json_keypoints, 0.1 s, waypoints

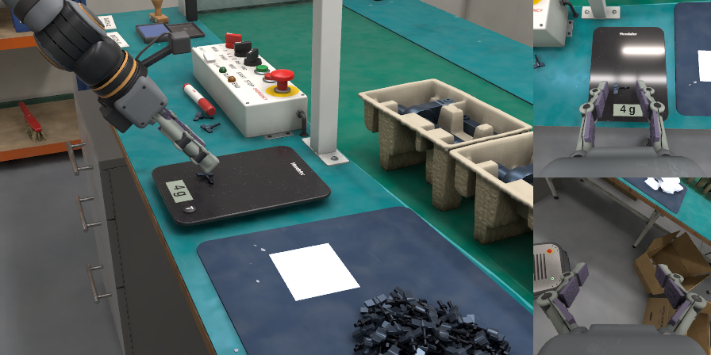R 485 -303 893, 37 68 -63, 93 -29 23, 106. L 300 614 818, 43 46 -77, 73 -68 0, 48. Camera 745 -122 1233, -37 80 -47, 91 42 -1
{"right": {"points": [440.6, -385.2, 968.4, 426.8, -284.9, 878.4, 543.6, -321.9, 907.2]}, "left": {"points": [248.8, 558.5, 911.4, 325.5, 591.0, 818.5, 275.5, 637.3, 818.5]}}

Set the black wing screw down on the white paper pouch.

{"right": {"points": [440.4, -385.2, 968.3, 426.7, -284.9, 878.3, 543.5, -322.0, 907.2]}, "left": {"points": [252.9, 565.3, 888.8, 329.7, 597.5, 795.9, 280.1, 644.2, 796.1]}}
